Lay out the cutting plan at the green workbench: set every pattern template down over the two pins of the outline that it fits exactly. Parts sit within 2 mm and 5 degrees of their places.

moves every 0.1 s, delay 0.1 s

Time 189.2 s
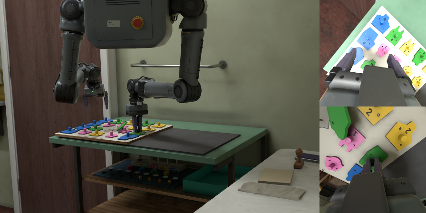C510 R471624792500600500593500538012e527567721 L416602843501591542600500498094e401566737

hold
hold
hold
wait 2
R500493500
R500486500
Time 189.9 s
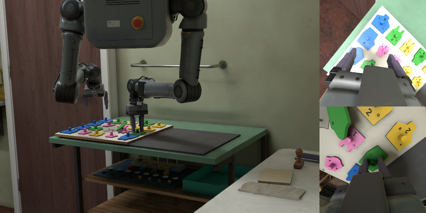C510 R471624792500600500593500538030e527567721 L416602843501591542600500498094e401566737

R499487501503501502500
R498491503505503505500
R496492508509506510500
R495491513511509513500
R497494509507506509500
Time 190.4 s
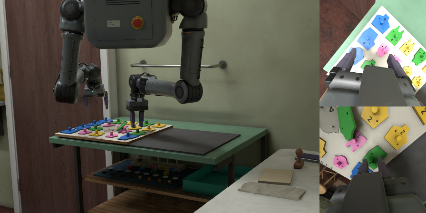C510 R470618794491599508594506533030e528567717 L416602843501591542600500498094e401566737

R498497504503502504500
Re503500503
hold
R502501500e502500507
Re501500508
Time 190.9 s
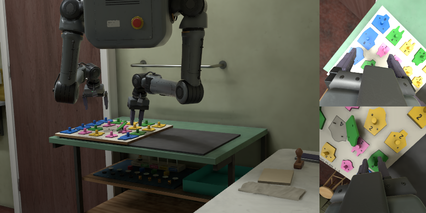C510 R469616797484597515595512529030e529567714 L416602843501591543600500498094e401566737

hold
Re499499509
Re500499513
Re500499513
R498499504501502504492e506499509
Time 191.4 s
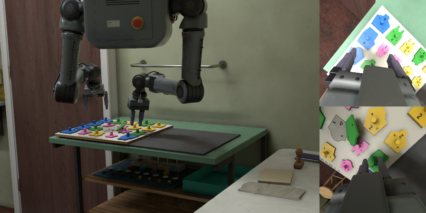C510 R469616796484597515595512529030e530567719 L416602843501591542600500498094e401566737

R494497512505506514500e518500503
R492496519506509522500e522501496
R491496521504509526500e511501491
R489496521501509529500e498500491
R489497520498507530500
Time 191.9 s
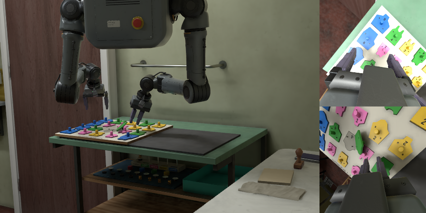C510 R465615803459588524591537519022e536567720 L416602843501591542600500498094e401566737

R491498518495505528500
R493498515493503524500
R495499511493502518500
R496500506494501512500
R498501502496500507500
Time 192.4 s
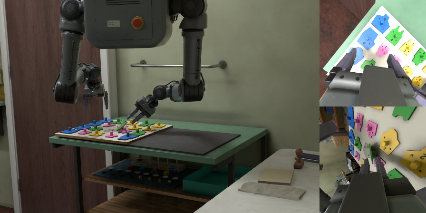C510 R460614812425563521565576505022e531566725 L416602843501591543600500498094e400566737

hold
hold
hold
R495504502
R490508503
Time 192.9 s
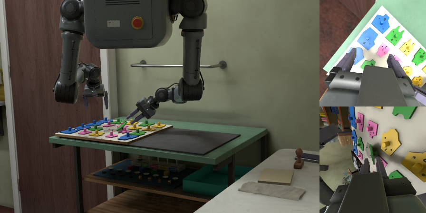C510 R460614813421559519560580502022e531566727 L416602843501591542600500498094e401566737

R488508503
R490507503
R493505502
R496503501
R498502500
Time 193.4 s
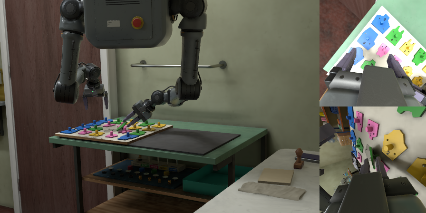C510 R455618814421559519560580503022e528565729 L416602843501591542600500498094e401566737

hold
hold
R500500500500500500478
hold
hold
hold
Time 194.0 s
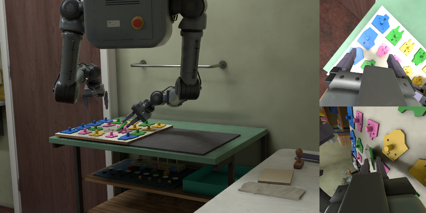C510 R454618814422559519560580503021e528565730 L416602843501591542600500498094e401566737

hold
hold
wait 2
R500498500 L500500500500500500460
R500494500 L500500500500500500460
R500489500 L500500500500500500460
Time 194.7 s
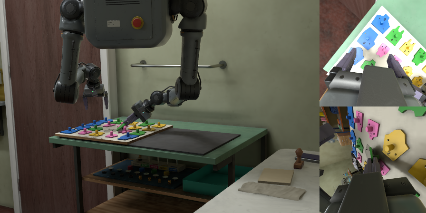C510 R454617814422559519561580503005e528565729 L416602843501591542600500498094e401566737

R500486500
R500490501 L500500500500500500460e508501495
L500500500500500500460e515502491
L501500499500500500470e515501490
Le512501491
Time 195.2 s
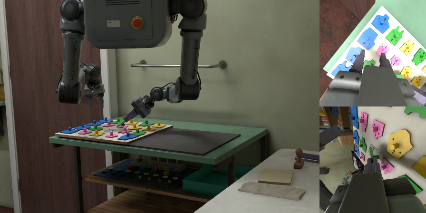C510 R454613814422559519561580503005e528566729 L416602843501591542600500498038e404567735

R500500500 Le510500492
Le509500493
L500500501e508500495
Le508500496
R500498500501500500500
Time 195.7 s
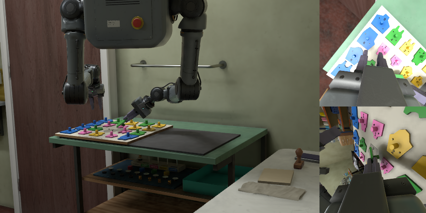C510 R454613814422559519561580503005e528566729 L416602843501591542600500498030e411567731

R500491500506498500500 L500499500500499499500e508500499
R500484499514494499500 L500498499499497498500e513500500
R503481498526490496500 L501496499497494495500
R504481498537486494500 L502494499496493494500
R503482498544484492500 L501493499496492493500
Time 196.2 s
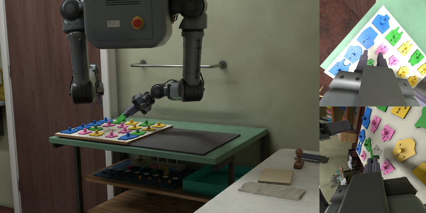C510 R455606814421555527561572533005e531567725 L416601843504592540600494504030e419567731

R503484498547485490500 L500493499496490492500
R504488498548486487500 L501493499495490492500
R505492497548487485500e519499477 L502492499495490493500
R504495497548489483500 L504492497495490493500
R504497497548491481500 L508493492495490493500
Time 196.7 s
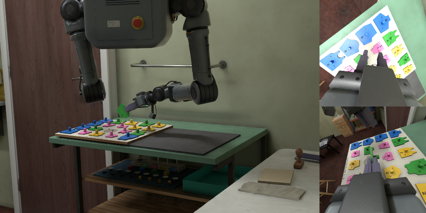C510 R457599813421539547552502585005e543567713 L417596842511594534596481522030e429566737

R505498497547494479500 L517493486494491493500e495500495
R506497497546495477500 L524493481494491493500
R505498497545497475500 L527493478494490494500
R505498497545499473500 L529493477494490494500
R505498496544501472500 L529492477494491493500
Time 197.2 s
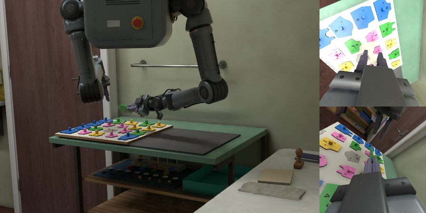C510 R460598811427519566525419552005e552565705 L429593833517595526586473542030e427566733

R505497496542503471500 L529492477494491493500
R505497497536504474500 L530494477494492495500
R504498498529504478500 L529495477495493496500
R502499499520504484500 L528496478496495497500
R501499499512503490500 L528498479498497498500
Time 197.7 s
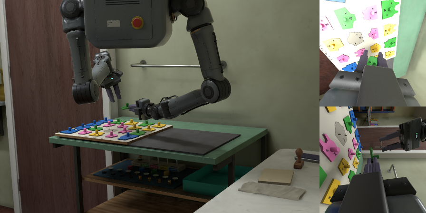C510 R462597809436502577482402488005e554564704 L445589821523595520576469558030e422566726

R500499500506501495500 L525499481
L520500483
L514500489
L509500494
hold
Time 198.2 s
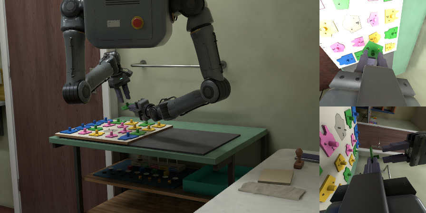C510 R462597809438500578476405480005e554565704 L456589812524595520574469559030e414565722

hold
L500500500
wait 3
L500500501
hold
hold
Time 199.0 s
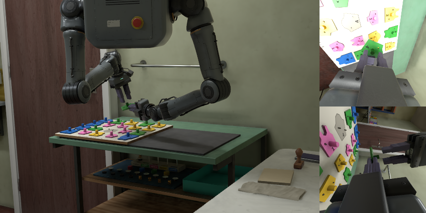C510 R462597809438500578476405480005e554565704 L457589812524595520574469559030e414565722

hold
L501506502
L503512503
L504513503
L503511502500500500470
